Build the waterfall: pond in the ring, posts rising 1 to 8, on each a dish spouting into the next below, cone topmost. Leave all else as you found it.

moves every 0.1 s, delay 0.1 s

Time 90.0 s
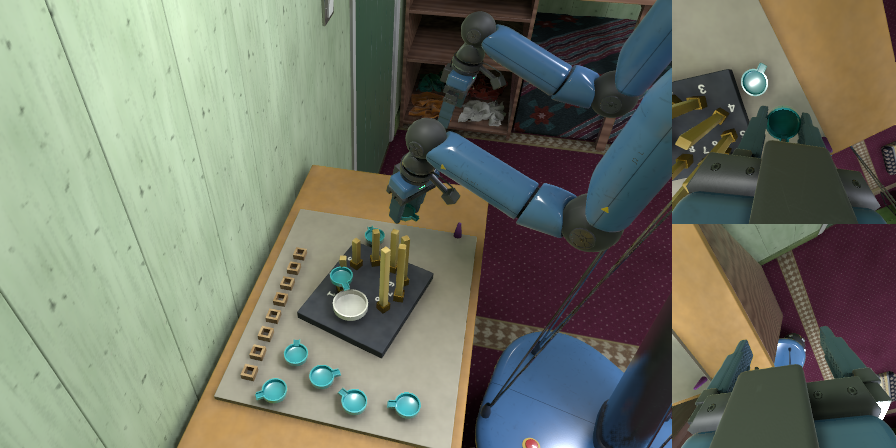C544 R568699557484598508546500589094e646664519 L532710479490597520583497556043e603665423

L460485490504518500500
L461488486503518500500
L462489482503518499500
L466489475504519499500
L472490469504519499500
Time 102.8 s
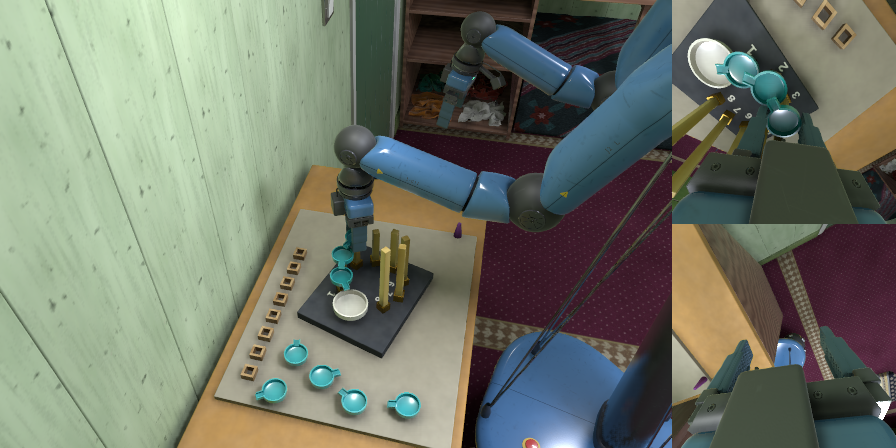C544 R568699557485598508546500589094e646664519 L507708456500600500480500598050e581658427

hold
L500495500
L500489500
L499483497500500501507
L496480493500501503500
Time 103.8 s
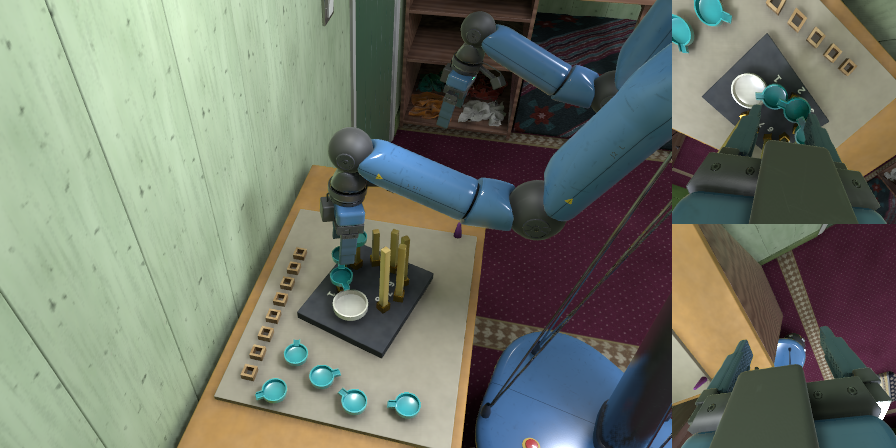C544 R568699557484598508546500589094e646664519 L499701440492600499482500598061e580659423

L476512453499502506500
L476511453499501506500
L477511453499501506500
L477512454499502506500
L476514454499502506500
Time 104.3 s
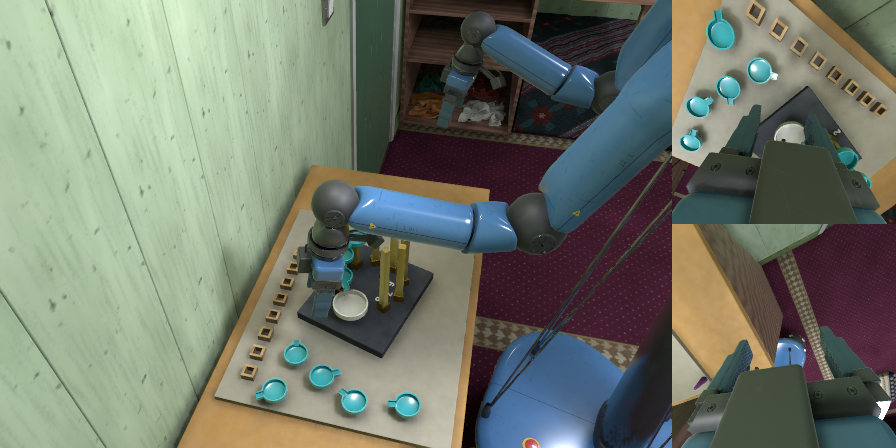C544 R568699557484598508546500589094e646664519 L487707414482598497485500599061e578658414

L475516455499502506500
L474518457499502506500
L474520461499501506500
L474520467500501506500
L478518475500502505500
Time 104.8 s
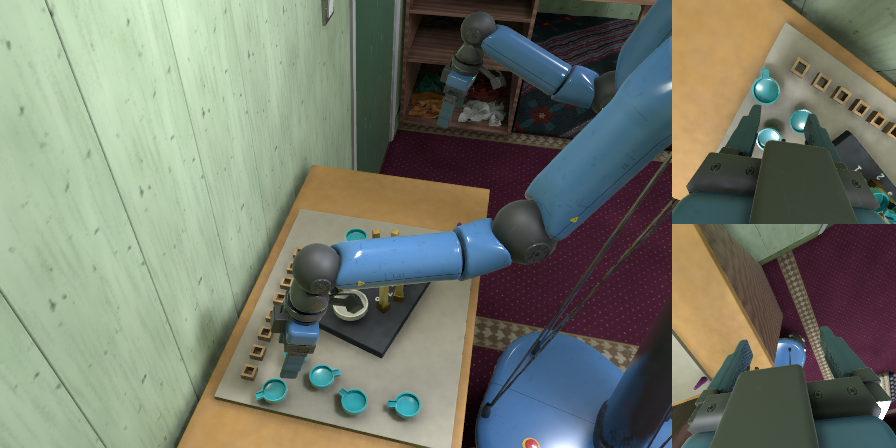C544 R568699557484598508546500589094e646664519 L474717390471596497489500599061e571654406

L484514482499501505500
L490509490
L496503497
L499500501500501501500
hold
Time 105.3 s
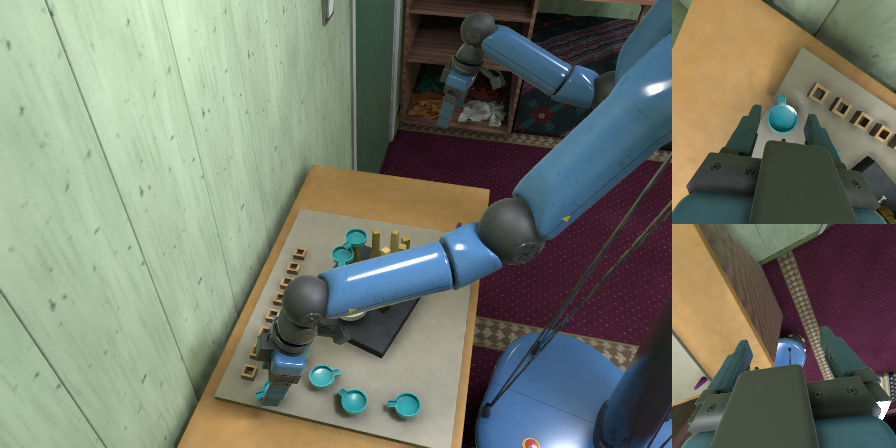C544 R568699557485598508546500589094e646664519 L468723383466594497490500600061e564649401

L500500500500500500500
hold
hold
L501504500
L501508500500499500500
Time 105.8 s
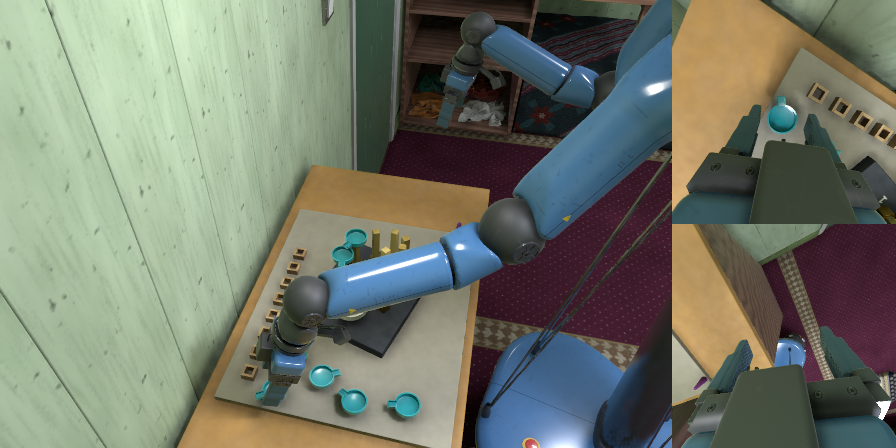C544 R568699557485598508546500589094e646664519 L468723383466594497491500600061e564649401

L500512500
L500513500
L500510500
L500506500
hold
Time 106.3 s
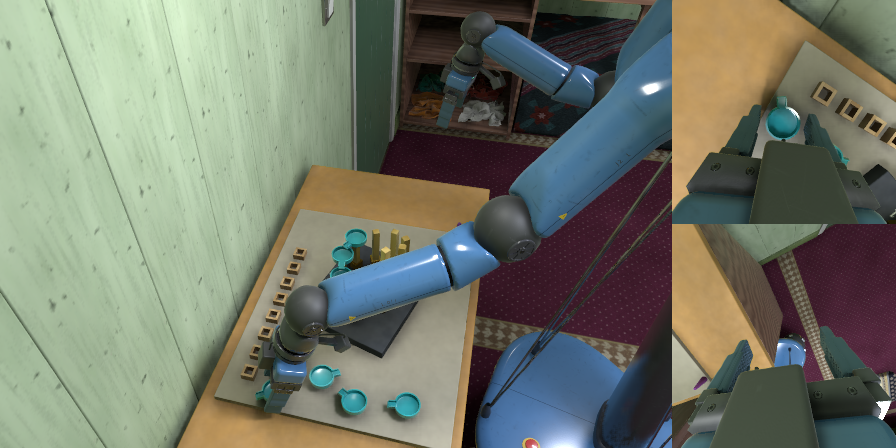C544 R568699557485598508546500589094e646664519 L468729383466594496490500599061e562647401

hold
L500500500500500500460
L500500500500500500460
L500499500500500500460
hold
L501500500500500500460
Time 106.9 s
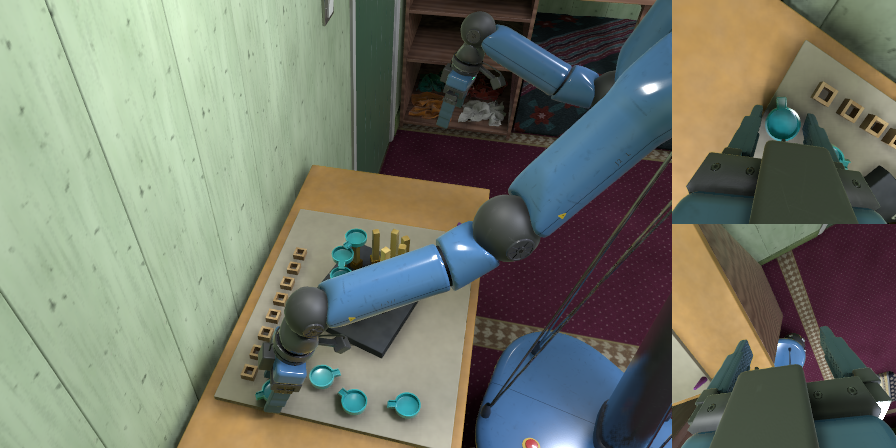C544 R568699557485598508546500589094e646664519 L468729383466594496490500599050e562647401

L501500500500500500490
L500499500500500500490
L500494500500500500490
L501487501
L506480509501501499500
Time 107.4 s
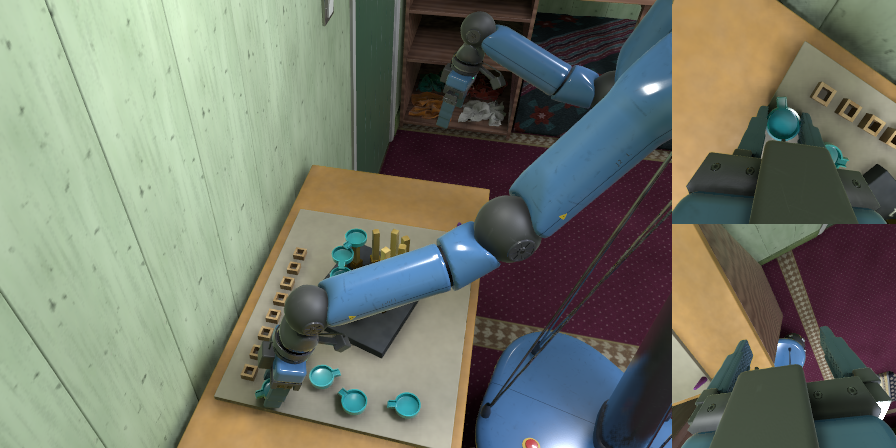C544 R568699557485598508546500589094e646664519 L468728383466594496490500599043e562647401

L512474518502502499500
L519472528503502499500
L524473535504502498500
L527476539504502497500
L528480541504503497500
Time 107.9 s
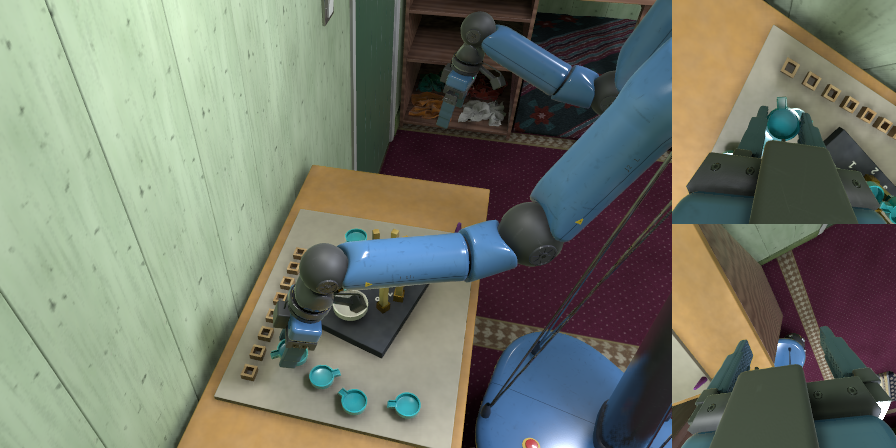C544 R568699557485598508546500589094e646664519 L477714396468595502493495600043e573655406

L529483542504503498500
L530484542504502498500
L530484542504502497500
L530485542503503497500
L530485542503503498500
